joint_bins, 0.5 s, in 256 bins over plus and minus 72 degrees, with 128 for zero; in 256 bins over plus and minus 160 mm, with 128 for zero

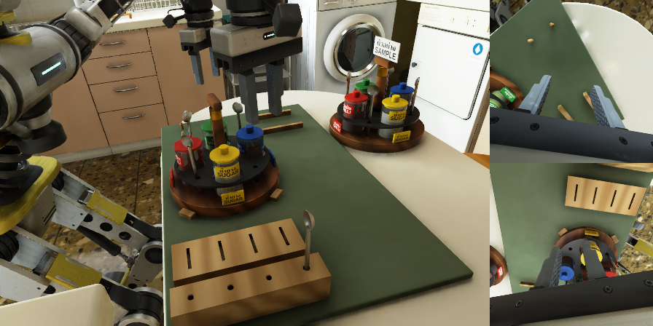R joints 132 31 -125 81 -54 85 96, 496 -195 213, 3 2 -100, -85 -52 -3, 31. L joints 131 49 -119 114 -65 83 22, 386 203 154, 0 0 -100, 57 82 0, 59. Torso joints 263. Base. Camera 464 -627 400, -1 85 -53, 100 -5 -8

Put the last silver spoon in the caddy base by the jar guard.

119 144 126 108 116 137 127 72 128 128 128 128 128 128 128 138 127 128 128 128
